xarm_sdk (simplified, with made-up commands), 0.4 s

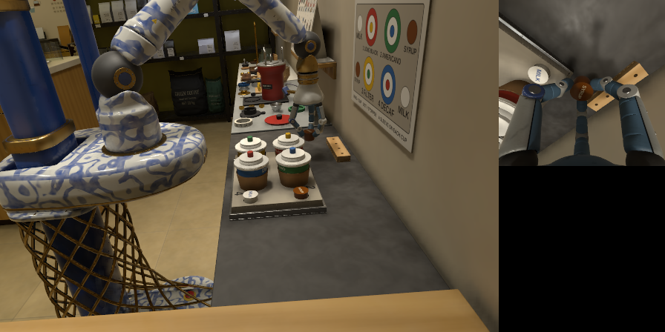R 531 179 84, 1 -1 -100, 98 18 1, 29, tips 0 -23 146, 20 12 146, -19 11 146. Base. Camera 369 -808 453, -3 90 -43, 100 -1 -9
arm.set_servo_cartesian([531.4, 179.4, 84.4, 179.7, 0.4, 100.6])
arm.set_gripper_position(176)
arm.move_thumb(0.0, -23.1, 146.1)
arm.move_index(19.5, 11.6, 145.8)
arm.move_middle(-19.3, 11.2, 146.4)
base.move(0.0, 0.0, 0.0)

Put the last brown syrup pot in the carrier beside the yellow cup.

arm.set_servo_cartesian([456.8, 163.2, 106.1, 180.0, 0.3, 110.7])
arm.set_gripper_position(86)
arm.move_thumb(0.0, -12.9, 142.4)
arm.move_index(7.1, 4.3, 139.6)
arm.move_middle(-6.0, 3.0, 139.9)
base.move(0.1, 0.1, 0.0)
